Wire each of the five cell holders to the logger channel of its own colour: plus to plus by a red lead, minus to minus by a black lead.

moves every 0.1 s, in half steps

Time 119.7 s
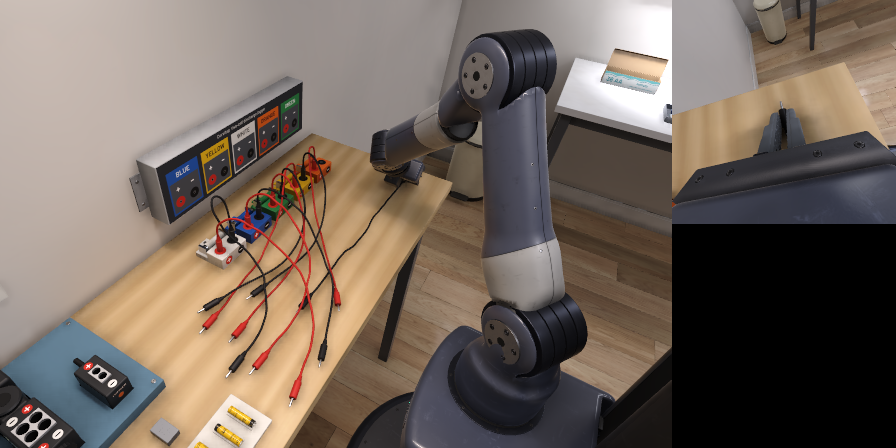C542 R553657475535570562587500451010e558553388

R503492499498500503500
R501480498494502506500
R497470501490506510500
R490468501484508516500
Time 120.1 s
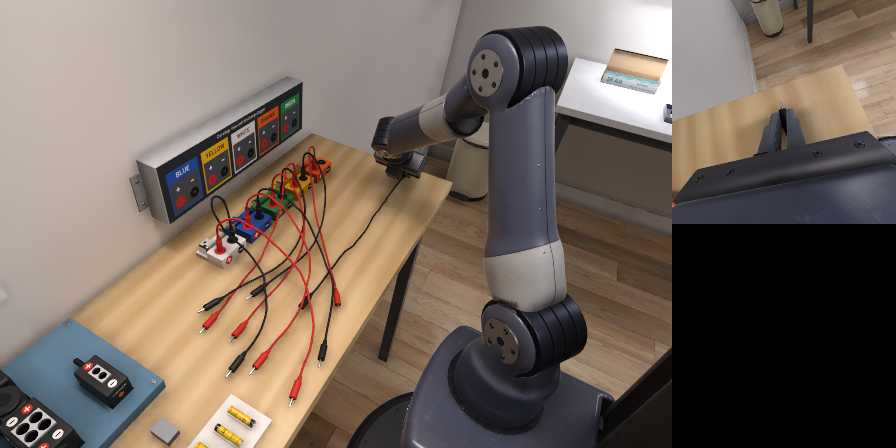C542 R553653475532576557585502448010e560552386

R478468502481508521500
R467470502477510524500
R461476504475510525500
R458482502474510527500
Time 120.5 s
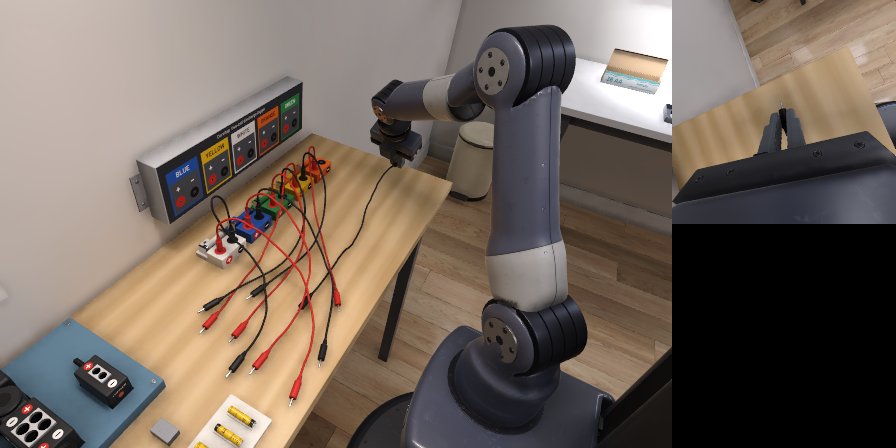C542 R545647476521589540581508441010e562551386

R458486502475510527500
R455488502475512527500
R455488502475512527500
R455490502475510527500
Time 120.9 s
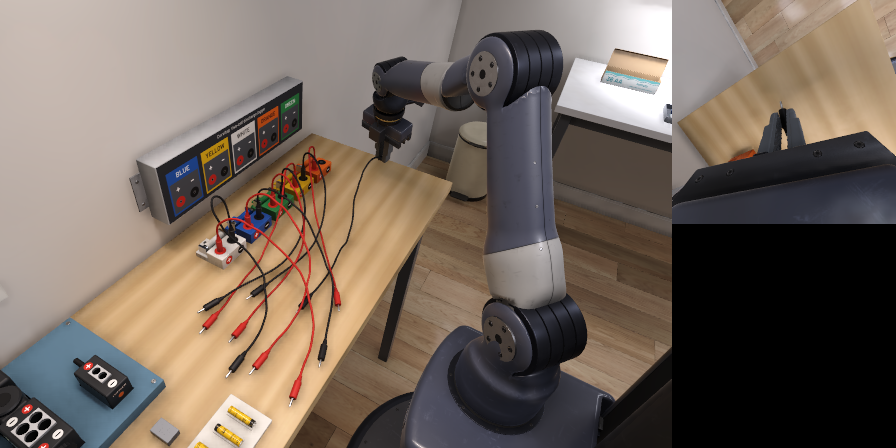C542 R535644477504598521573512433010e562554391

R458490502476510526500
R458492502476510526500
R455492502475512527500
R455490502475512527500
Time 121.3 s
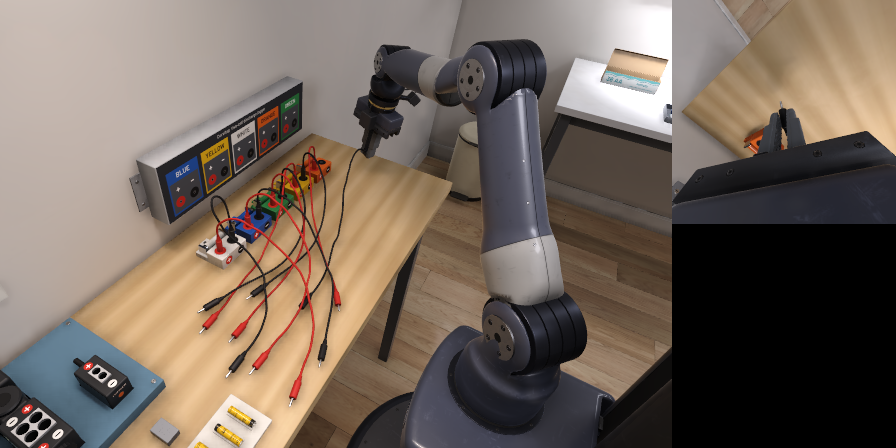C542 R525643477485599503565512425010e561559398

R458490502476510526500
R458490502476510526500
R455490502474510527500
R455490502474510527500
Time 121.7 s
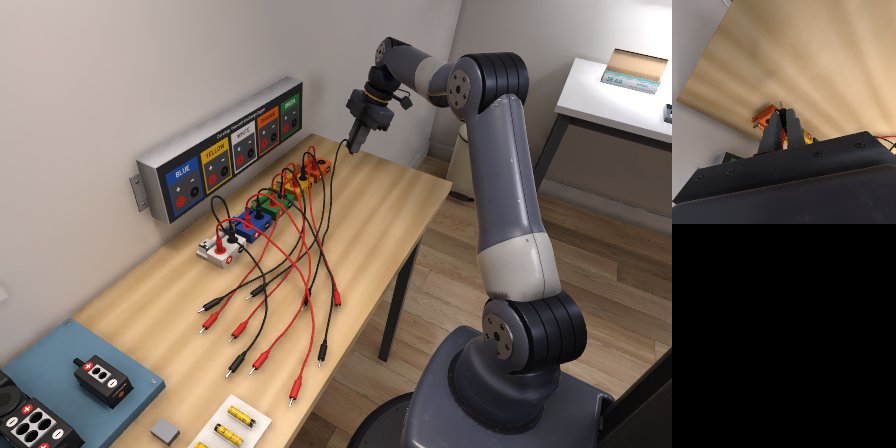C542 R515641478466593486557509418010e561566406

R456492501475512527500
R456492501475512527500
R455494502476510526500
R457498503477510524500
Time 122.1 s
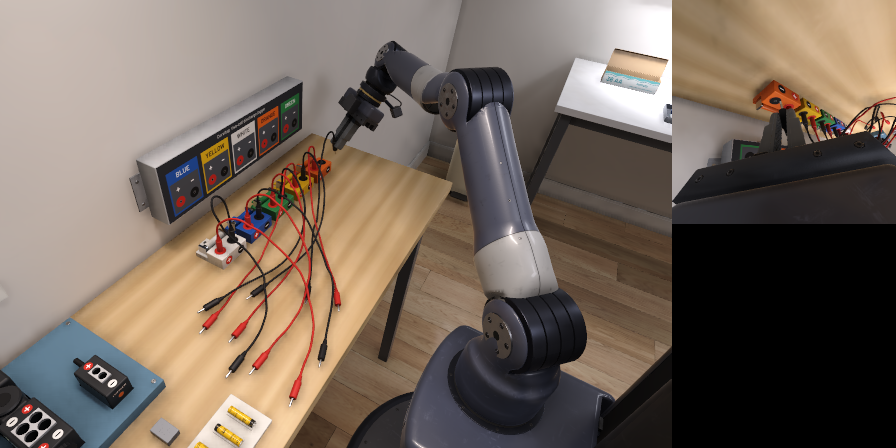C542 R505639479447581474548503413010e561575413

R462502502480510523500
R470504499485508519500
R482510499491504511500
R489516499
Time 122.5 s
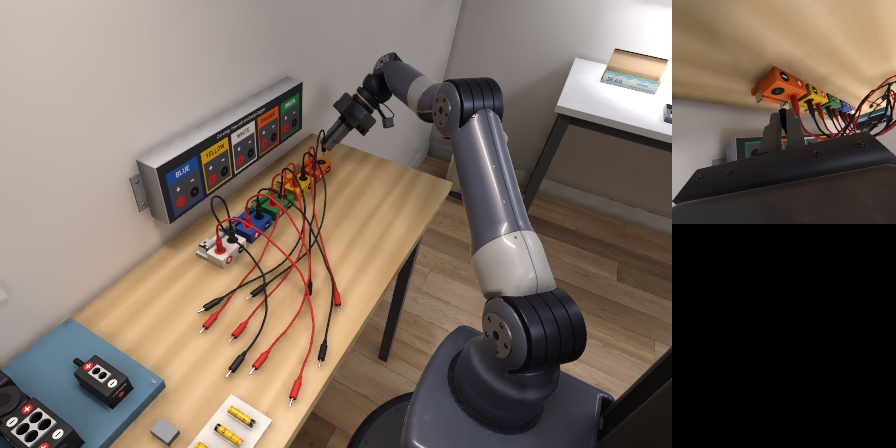C542 R500641479437571469544500410010e560581417

R496514500499500502500
R499508497
R501504498
hold
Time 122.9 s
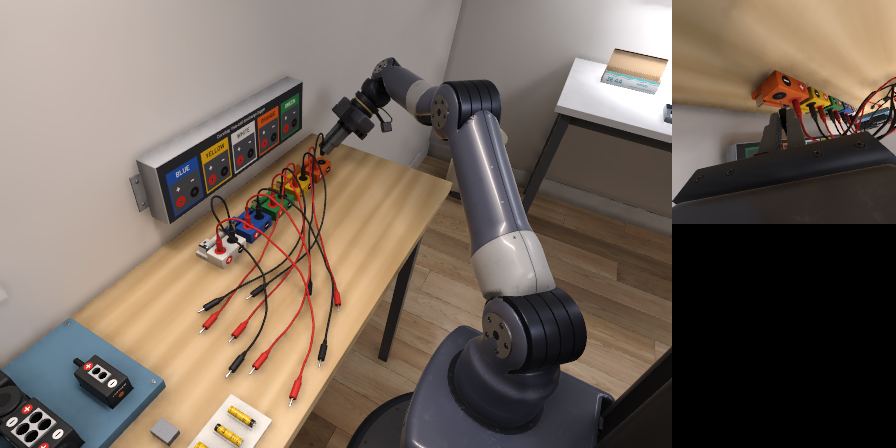C542 R499643479437571469544500410010e560582418

hold
hold
R501504498498500499500
R499510497
R499512497498500499500
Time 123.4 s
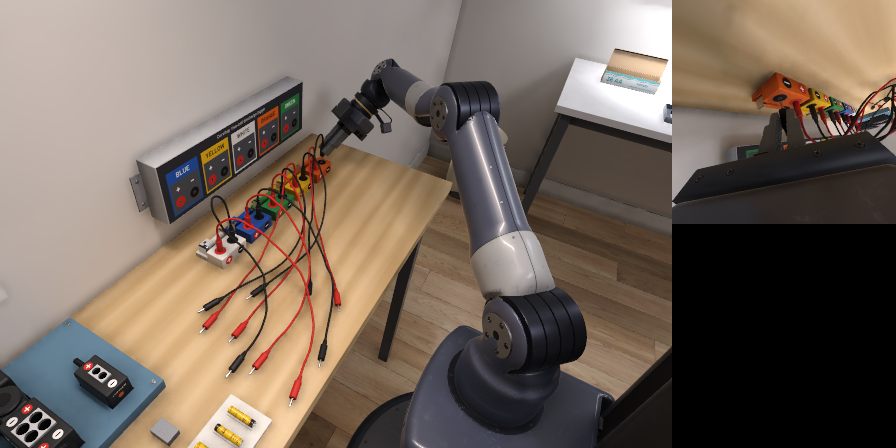C542 R499645479437571468544499410010e559583419

R499510497
R501510498
R501512498
R501514498
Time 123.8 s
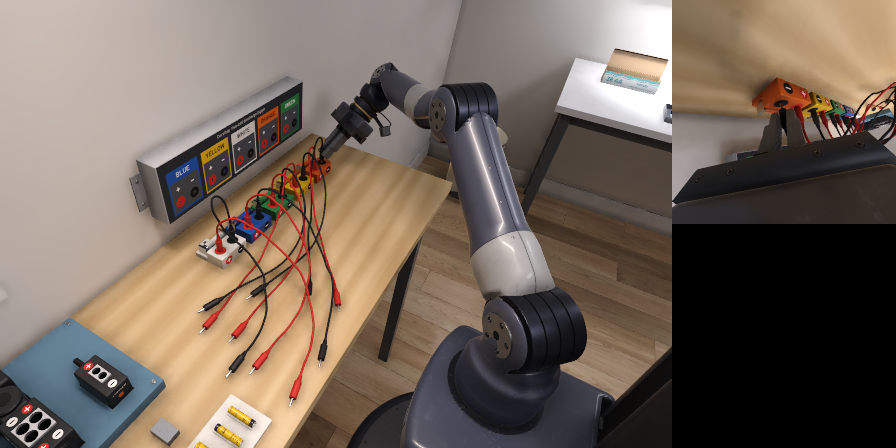C542 R499647479437571468544499410010e559584419

R501518498
R501520498
R501524498
R501520498
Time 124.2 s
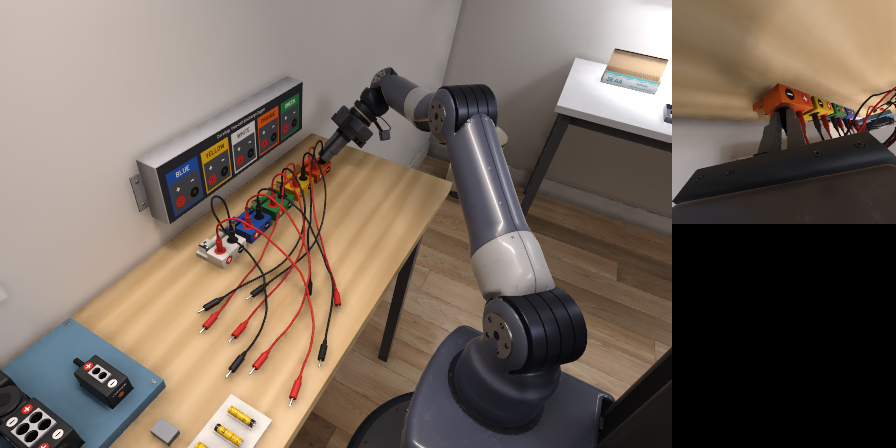C542 R499649479436570468544499410010e559585420

hold
R501512498
R501504498
R501502498
hold
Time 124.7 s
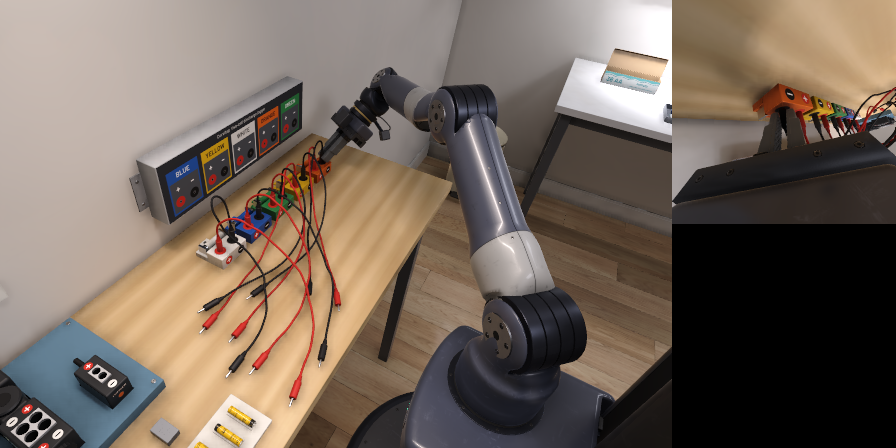C542 R499649479437570468544499410010e559585420

hold
R501498498500500500500
hold
hold
hold
R501498498500500500510
R501498498500500500507
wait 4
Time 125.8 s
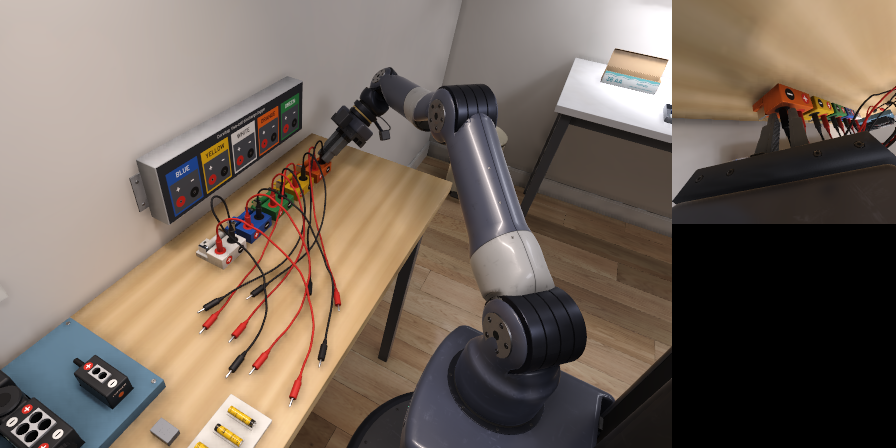C542 R499649479437570468544498410017e559584420

hold
hold
R501494498
R503482499501500498500
R506464501499502497513
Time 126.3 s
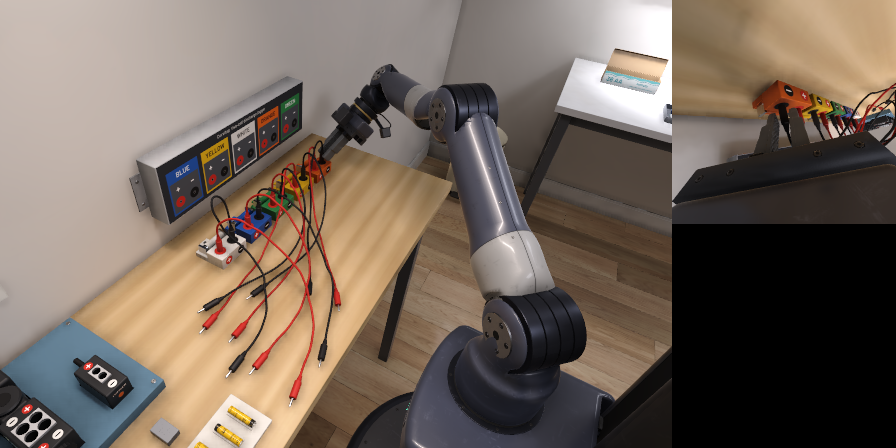C542 R499646479437571468544498410017e559584419

R508444502495510493500
R512428500491516488500
R510414494486522483500
R511412481484526480500
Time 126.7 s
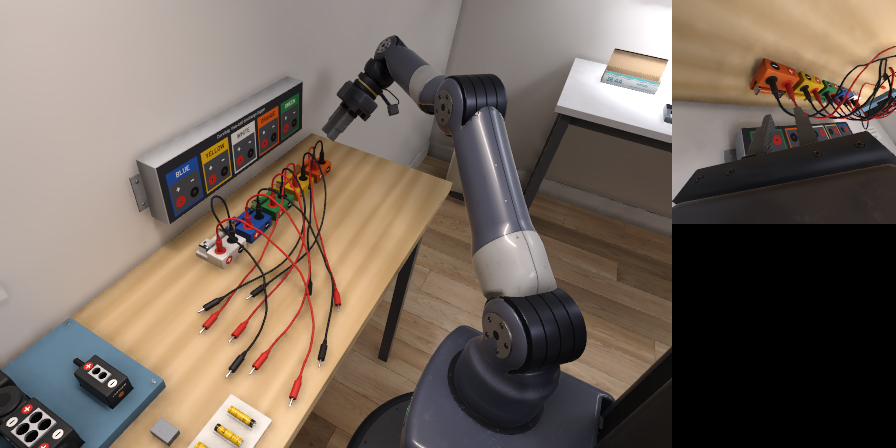C542 R502630479441575470530487406030e560579416

R508424457484526480500
R506446432484526480500
R501472416484526480500
R497492407484528480500
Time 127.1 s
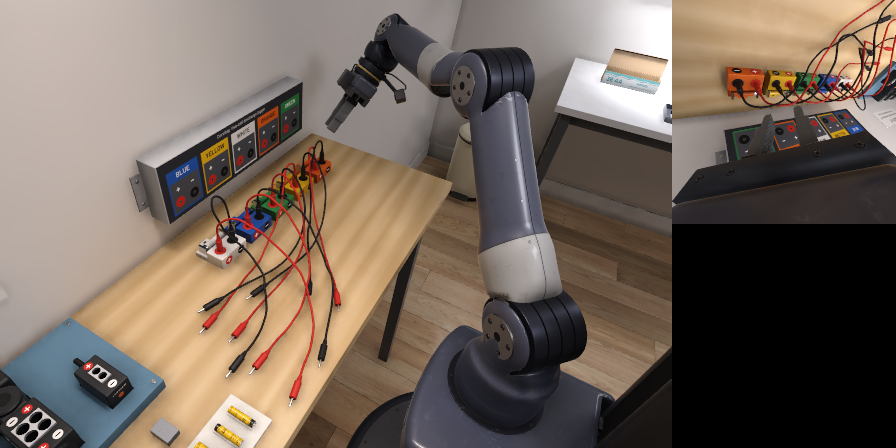C542 R502621464447580472507472404030e561564403

R496504404484526480500
R496508406484526480500
R496508406484526480500
R496508404482526479500
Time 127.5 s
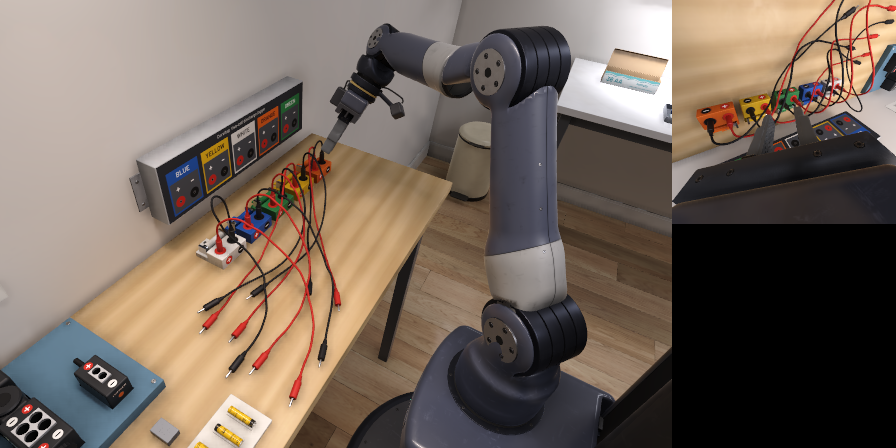C542 R501623443454585472483461409030e562552387

R496508406482526479500
R496508406484526480500
R497508407484526480500
R497508407484526480500
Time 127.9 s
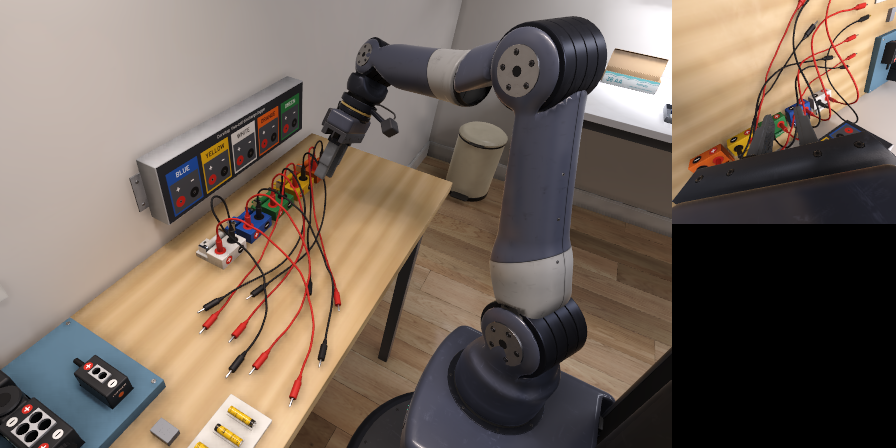C542 R500625422463588470458455421030e563545373

R496508408483526481500
R496508408483526481500
R497510407484526480500
R495510408484526480500
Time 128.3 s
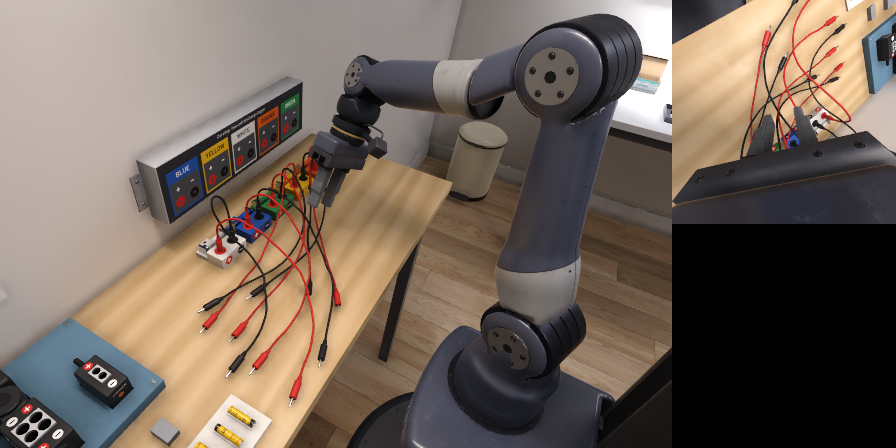C542 R499627402470589466437455437030e566542362

R495508408481526480500
R496508406481526480500
R496508406484526480500
R496508408484526480500
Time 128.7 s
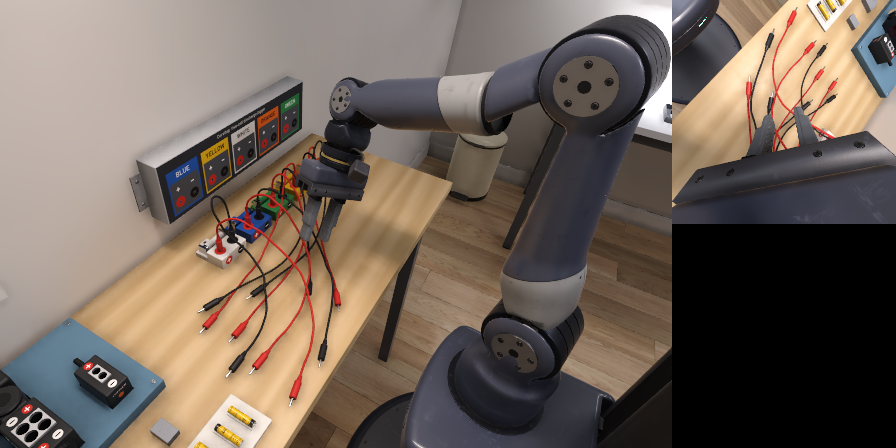C542 R498629381477589461419460457030e568540355

R496508408483528481500
R496508408483528481500
R496510408481526480500
R495510408481526480500
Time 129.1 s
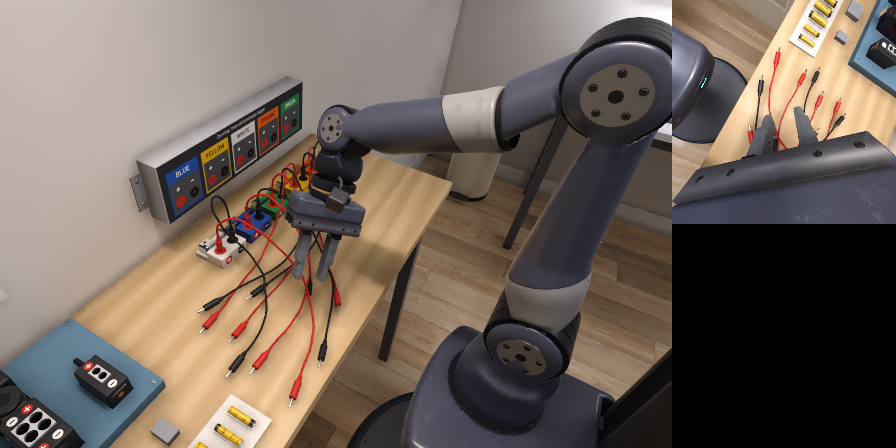C542 R497632360481587454407469480030e571539350

R495508408484526480500
R496510408484526480500
R496514408481528480500
R496524413481528480500
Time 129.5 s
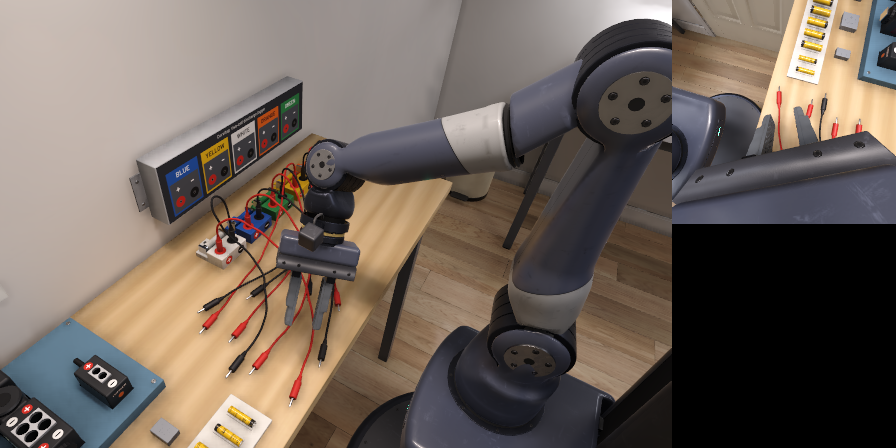C542 R496635340485583446401484503030e571539347

R496540422483526481500
R497554441485524482500
R498558467486522483500
R500552488490516490500
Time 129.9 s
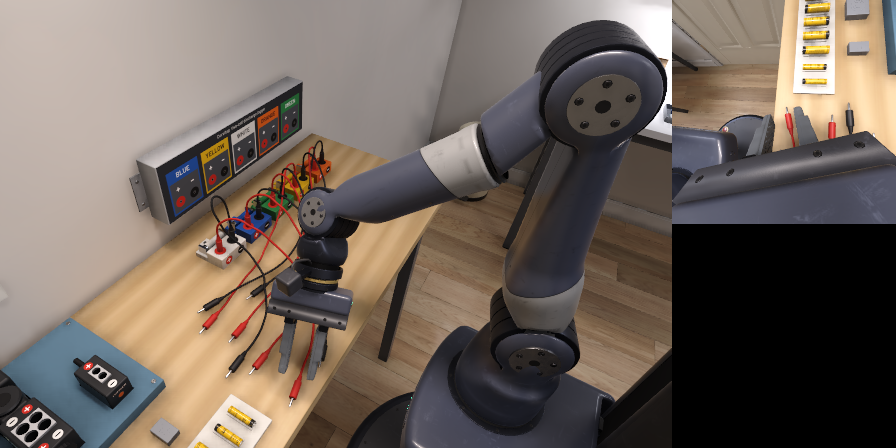C542 R495646329486579441402498521030e563540348

R501540498494508494500
R502526501
R502516501
hold
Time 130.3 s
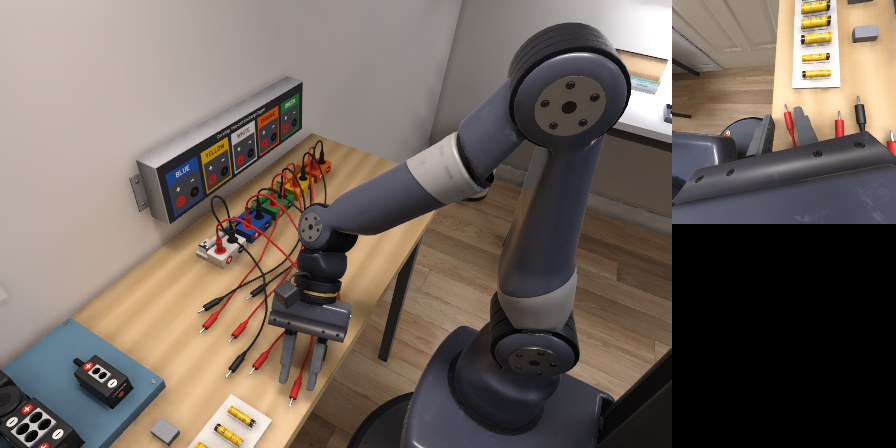C542 R495652329486578439403500523030e557542350

R499502502
hold
hold
R502500501
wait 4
R502500501
hold
R501500503
hold
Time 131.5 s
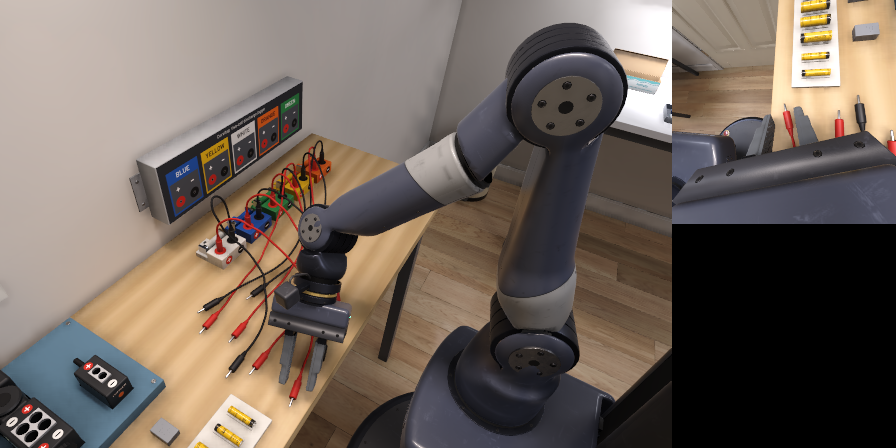C542 R495652329486578440403500523030e557542350

hold
R499508502500504500487
R498516503
R499518502501502498500
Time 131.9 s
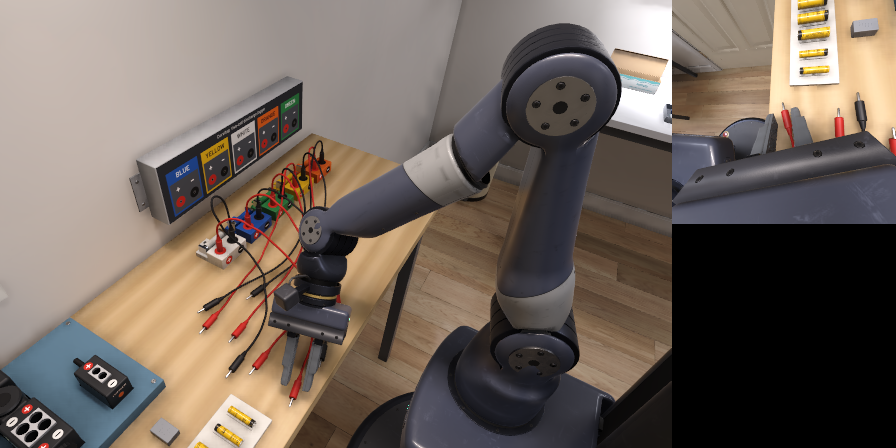C542 R495654329485578440403500524018e555542351

R500516500
R502512501
R502508501
R502506501
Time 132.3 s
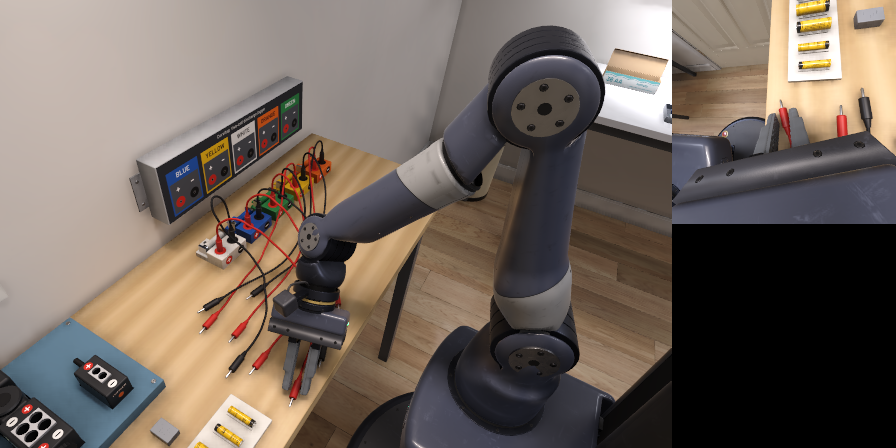C542 R495657329485579440403501525017e553543351

hold
hold
R500500500500500500483
hold
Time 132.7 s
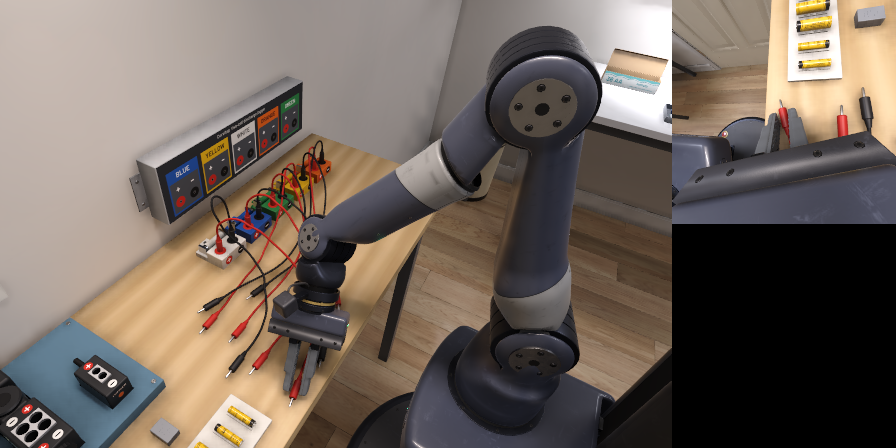C542 R495657329485579440403501525011e552543351

hold
hold
R502498501
R502486501500504500500
R502468501499508502500
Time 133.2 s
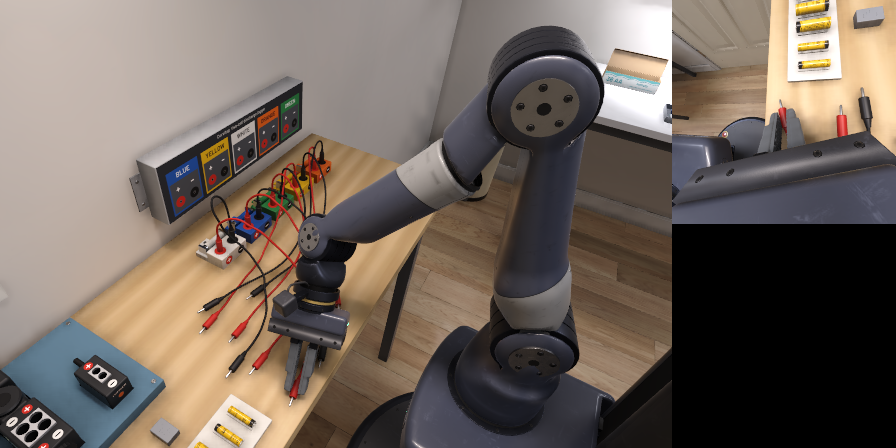C542 R495656329485579440403501526010e554543351

R501446503499516502500
R499430506500524500500
R498420520500532500500
R492418539500536500500
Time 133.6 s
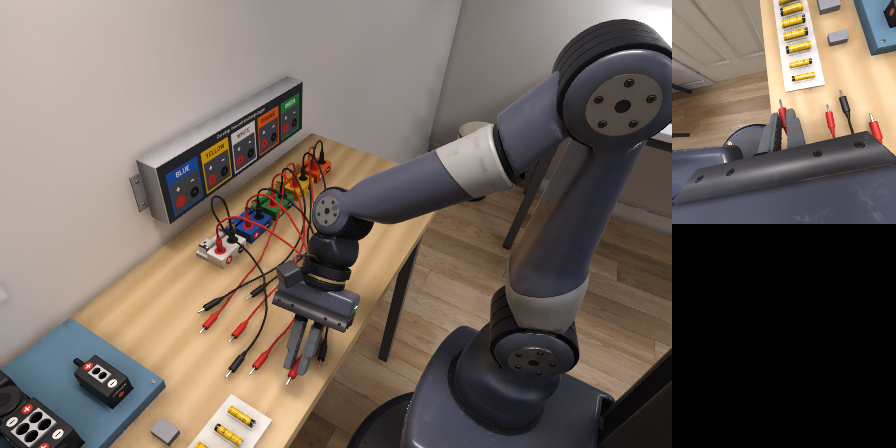C542 R494642331474579444409500542010e570539346

R488430562500538500500
R484450578500538500500
R480466589500538500500
R479478594500536500500
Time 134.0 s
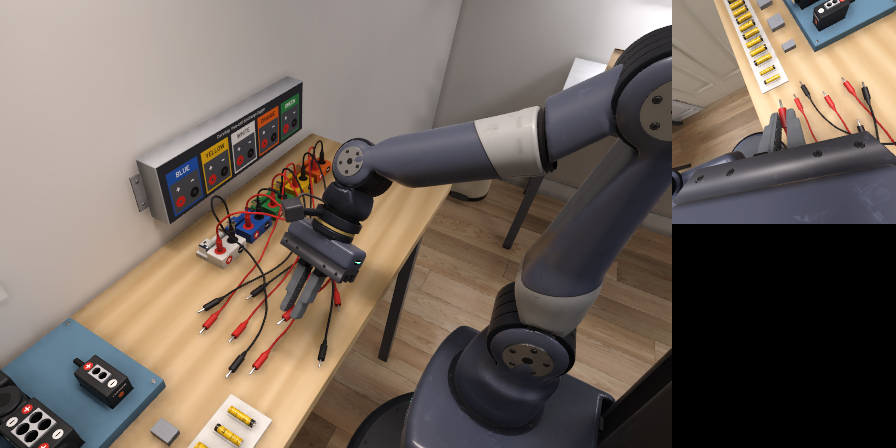C542 R491630347459579453425500566010e579539344

R480482597502538501500
R479484598502538501500
R478484596500538500500
R478484596500538500500
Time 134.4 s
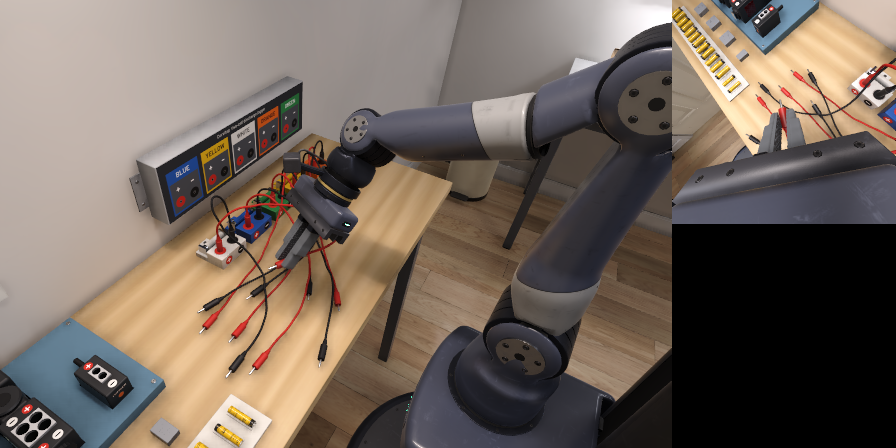C542 R486626368448578467447501585010e577539346

R480482597502538501500
R480482597502538501500
R478484596500538500500
R478484596501538498500
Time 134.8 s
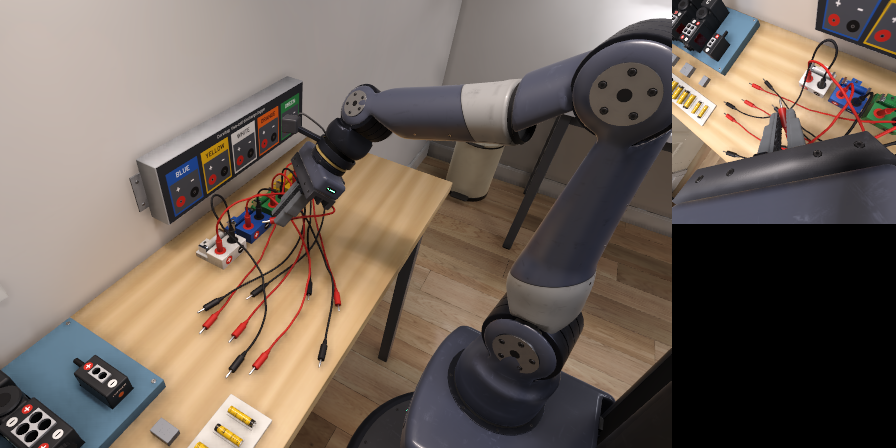C542 R481622390440578483473501596010e573539350

R479482594503538499500
R479482594502538501500
R480482597502538501500
R480484597500538500500
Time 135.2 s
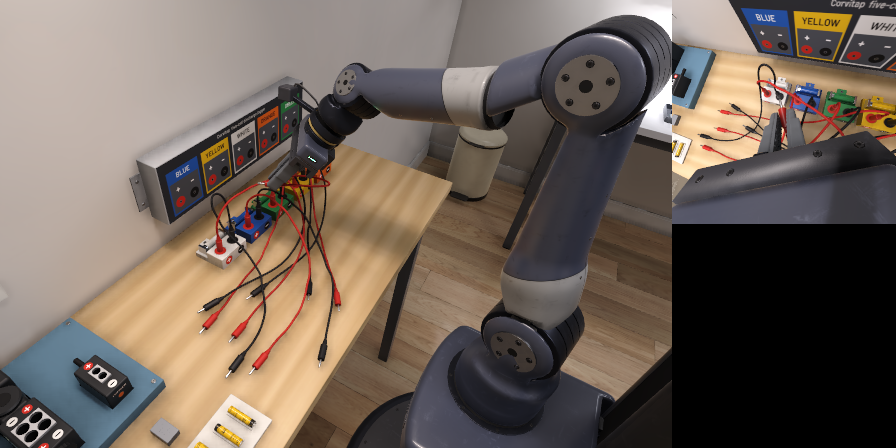C542 R477619411439579501502500600010e568540355

R478486596500540500500
R478496593502540501500
R477522581502538501500
R477546565502536501500
